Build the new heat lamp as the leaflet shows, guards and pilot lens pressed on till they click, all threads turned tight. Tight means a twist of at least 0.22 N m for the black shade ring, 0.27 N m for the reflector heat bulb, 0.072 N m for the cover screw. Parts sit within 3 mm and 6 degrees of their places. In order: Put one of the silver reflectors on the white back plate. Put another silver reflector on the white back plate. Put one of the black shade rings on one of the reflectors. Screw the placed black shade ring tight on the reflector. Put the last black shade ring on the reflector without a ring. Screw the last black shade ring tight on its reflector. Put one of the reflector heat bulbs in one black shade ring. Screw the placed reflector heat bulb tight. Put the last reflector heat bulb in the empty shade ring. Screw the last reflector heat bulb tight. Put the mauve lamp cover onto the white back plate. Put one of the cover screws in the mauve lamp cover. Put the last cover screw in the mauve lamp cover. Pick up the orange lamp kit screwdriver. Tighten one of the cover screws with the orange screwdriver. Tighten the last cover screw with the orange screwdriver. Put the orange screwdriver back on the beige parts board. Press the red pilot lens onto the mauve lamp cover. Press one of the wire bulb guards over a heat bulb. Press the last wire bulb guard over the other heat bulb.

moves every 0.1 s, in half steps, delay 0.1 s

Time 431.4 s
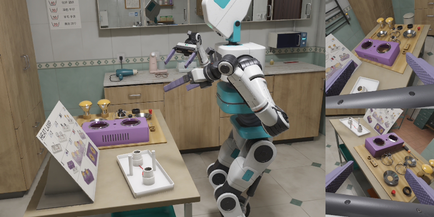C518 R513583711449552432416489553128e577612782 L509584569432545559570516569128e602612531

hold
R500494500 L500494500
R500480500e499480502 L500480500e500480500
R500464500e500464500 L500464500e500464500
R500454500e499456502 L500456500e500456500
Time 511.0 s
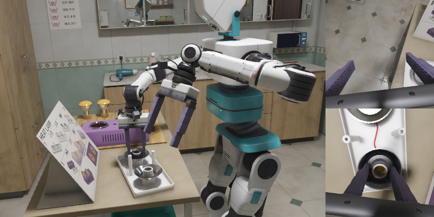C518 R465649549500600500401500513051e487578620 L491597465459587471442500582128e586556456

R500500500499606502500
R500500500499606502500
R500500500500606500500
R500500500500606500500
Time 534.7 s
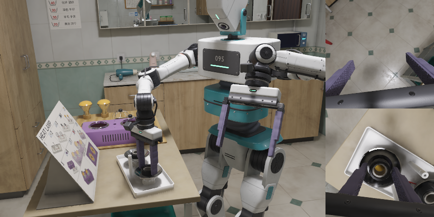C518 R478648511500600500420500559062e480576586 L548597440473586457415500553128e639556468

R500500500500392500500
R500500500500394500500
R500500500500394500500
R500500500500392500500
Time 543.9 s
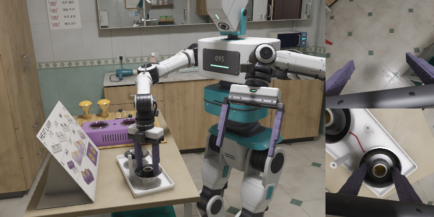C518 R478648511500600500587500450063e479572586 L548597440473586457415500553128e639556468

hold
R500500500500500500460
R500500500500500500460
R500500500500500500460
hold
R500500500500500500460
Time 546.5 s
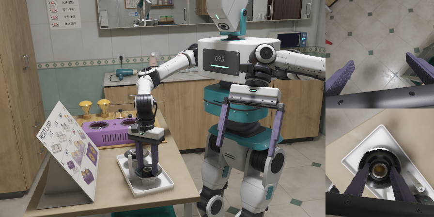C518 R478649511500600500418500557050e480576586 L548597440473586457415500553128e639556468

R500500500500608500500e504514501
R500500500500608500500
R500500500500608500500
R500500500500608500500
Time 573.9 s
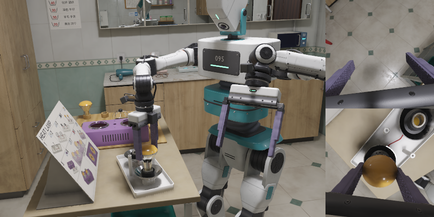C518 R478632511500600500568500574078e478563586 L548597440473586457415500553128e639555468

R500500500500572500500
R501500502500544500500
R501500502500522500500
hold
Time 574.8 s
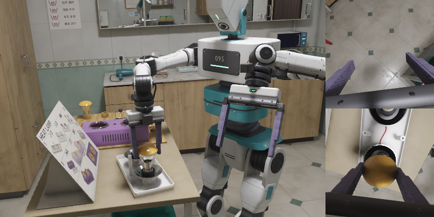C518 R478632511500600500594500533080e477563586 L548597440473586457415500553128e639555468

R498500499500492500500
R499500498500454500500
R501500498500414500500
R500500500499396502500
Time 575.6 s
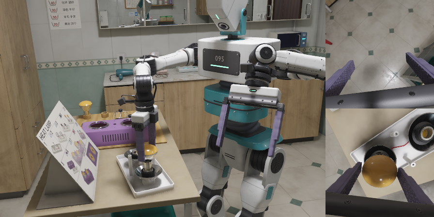C518 R478632511500600500526500597089e477563587 L548597440473586457415500553128e639555468

R500500500500392500500
R500500500500392500500
R500500500499392502500
R500498500499392502500
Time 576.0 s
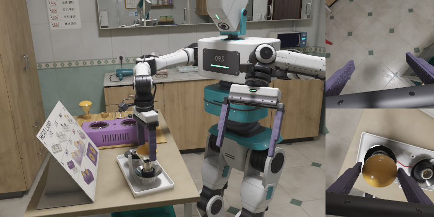C518 R478632511500600500438500579089e477562587 L548597440473586457415500553128e639555468

R498498499500394500500
R500500500500394500500
R500500500500392500500
R500500500500392500500
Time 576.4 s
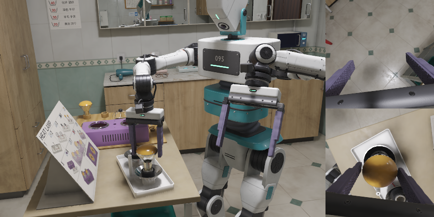C518 R478632511500600499400500508089e477562587 L548597440473586457415500553128e639555468

R500500500500394500500
R500500500500394500500
R500500500500392500500
R500500500499392502500
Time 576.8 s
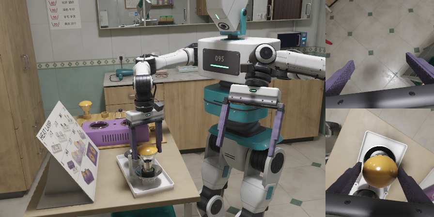C518 R478632511500600499426500432089e477562587 L548597440473586457415500553128e639555468

R500500500499394502500
R500500500502394501500
R500500500502392501500
R500500500500392500500
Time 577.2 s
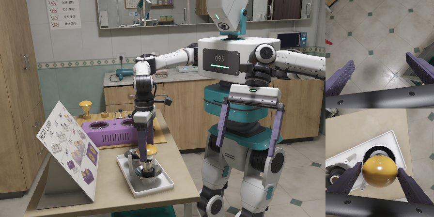C518 R478632511500600500500500400089e477561586 L548597440473586457415500553128e639555468

R500500500500392500500
R500500500500392500500
R500500500499398502500
R500500500499426502500
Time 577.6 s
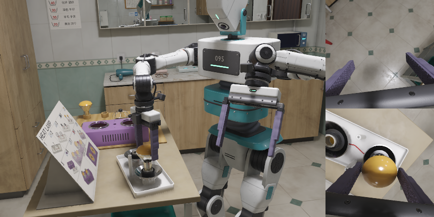C518 R478632511500600499574499432089e477561587 L548597440473586457415500553128e639555468

R500500500500456500500
R500500500500480500500
hold
hold
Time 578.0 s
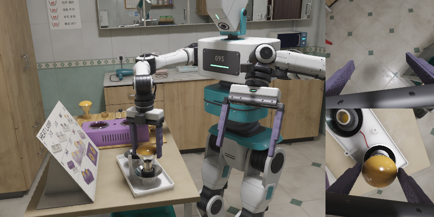C518 R478632511500600499590500457089e477561587 L548597440473586457415500553128e639555468

R500500500500500500484
hold
hold
hold
R500500500500508500500
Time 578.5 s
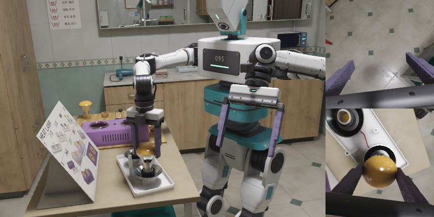C518 R478632511500600499590500457078e477561587 L548597440473586457415500553128e639555468

R500500500500546500500
R500500500501588498494
R500500500501604498500
R500500500501606498500
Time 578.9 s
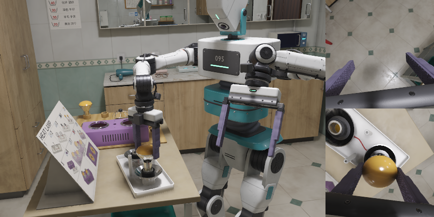C518 R478632511500600499570500429078e477561587 L548597440473586457415500553128e639555468

R500500500501608498500
R500500500500608500500
R500500500498608499500
R500500500498608499500
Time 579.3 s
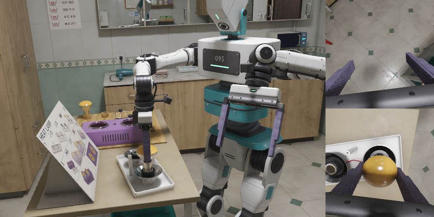C518 R478632511499600500496500400078e477561586 L548597440473586457415500553128e639555468

R500500500498608499500
R500500500498606499500
R500500500498606499500
R500500500498608499500
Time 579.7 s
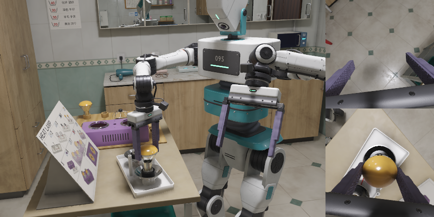C518 R478632511500600500424500435078e478562586 L548597440473586457415500553128e639555468

R500500500498608499500
R499500502498608499500
R501500502498608499500
R501500502500606500500
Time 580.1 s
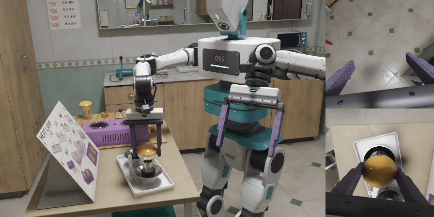C518 R478632511500600500403500523078e477562586 L548597439473586457415500553128e639555468

R502500501500606500500
R502500501498608499500
R502500501498608499500
R502500501498608499500
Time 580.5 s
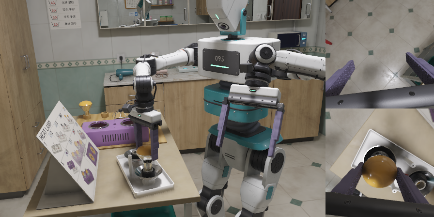C518 R478632511499600500442500581078e477562586 L548597440473586457415500553128e639555468

R502500501498606499500
R502500501498606499500
R500500500498608499500
R500500500498608499500
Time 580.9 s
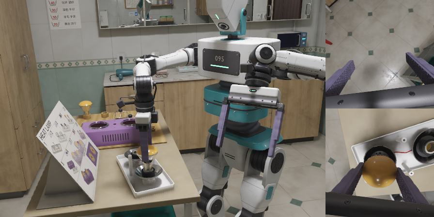C518 R478632511500600500520500598078e478562586 L548597440473586457415500553128e639555468

R501500498498608499500
R501500498498602499500
R501500498498574499500
R501500498498544499500
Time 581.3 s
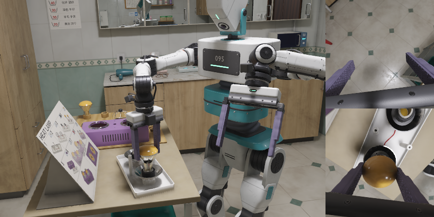C518 R478632511500600500588500547078e478563586 L548597440473586457415500553128e639555468

R501500498498522501500
hold
hold
R501500498498500499511
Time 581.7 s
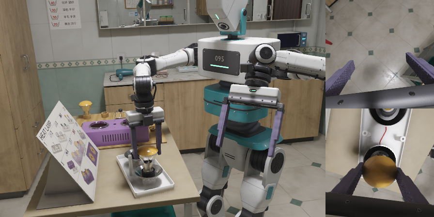C518 R478632511500600500594500534078e478563586 L548597440473586457415500553128e639555468

hold
hold
hold
R498500501499492502500
R498500501499454502500
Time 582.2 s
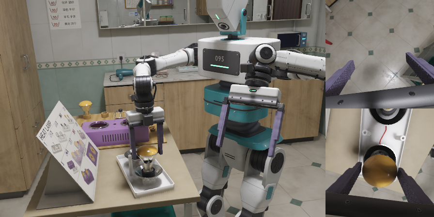C518 R479632511500600499594500534089e477563587 L548597440473586457415500553128e639555468

R500500500500414500500
R500500500502396501500
R500500500500392500500
R500500500500392500500
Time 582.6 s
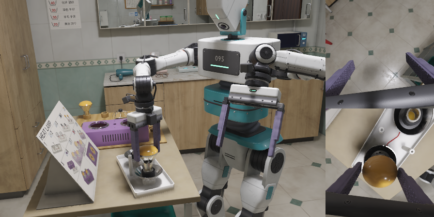C518 R478632511500600500563500578089e477563586 L548597440473586457415500553128e639555468

R500500500499392502500
R500500500499392502500
R500500500500394500500
R500500500500394500500
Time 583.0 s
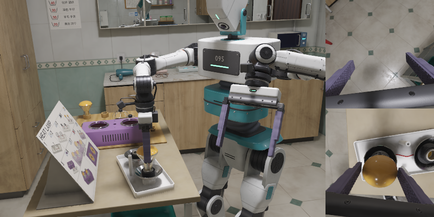C518 R478632511500600499484501599089e477562587 L548597440473586457415500553128e639555468

R500500500500392500500
R499500502499392502500
R500500500499394502500
R498500499500394500500
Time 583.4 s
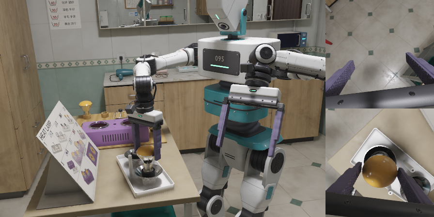C518 R479632511500600499417500556089e477562587 L548597440473586457415500553128e639555468

R500500500502392501500
R500500500500392500500
R500500500500392500500
R500500500500394500500
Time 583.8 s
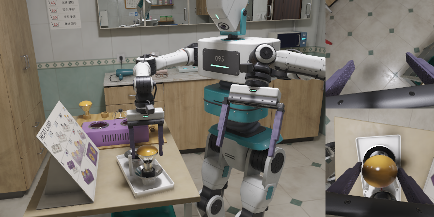C518 R478632511500600499406500467089e477562587 L548597440473586457415500553128e639555468

R500500500500394500500
R500500500500392500500
R500500500499392502500
R500500500499394502500
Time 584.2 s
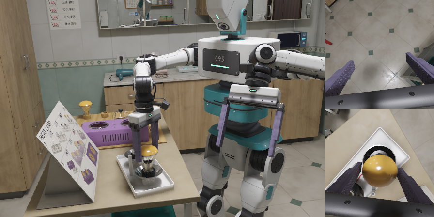C518 R478632511500600500451500413089e477562587 L548597440473586457415500553128e639555468

R500498500500394500500
R500500500502392501500
R500500500502392501500
R500500500500392500500
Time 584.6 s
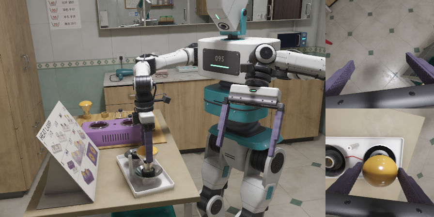C518 R478632511500600499531500405089e477561587 L548597440473586457415500553128e639555468

R500500500500398500500
R500500500500426500500
R500500500499456502500
R500500500499480502500
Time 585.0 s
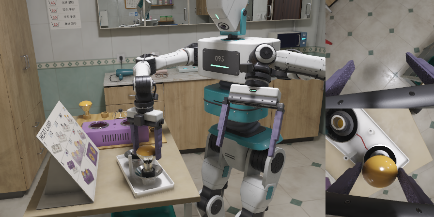C518 R478632511500600500586500449089e477561587 L548597440473586457415500553128e639555468

R500500500500494500500
hold
R500500500500502500484
hold
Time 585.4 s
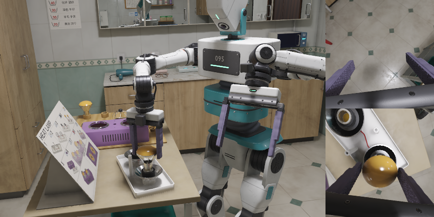C518 R478632511500600499591500458089e477561587 L548597440473586457415500553128e639555468

R500500500500500500500
hold
hold
hold
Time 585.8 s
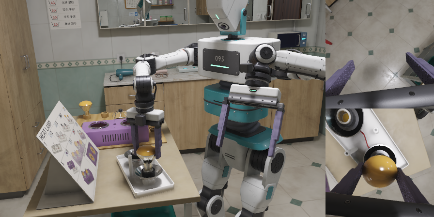C518 R478632511500600499590500457078e477561587 L548597440473586457415500553128e639555468

R500500500500508500500
R500500500500546500494
R500500500500586500500
R500500500500604500500
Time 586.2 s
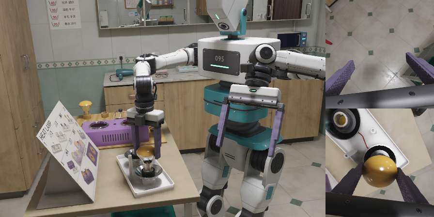C518 R478632511500600499583500444078e477561587 L548597440473586457415500553128e639555468

R500502500501608498500
R500502500501608498500
R500500500500608500500
R500500500498608499500
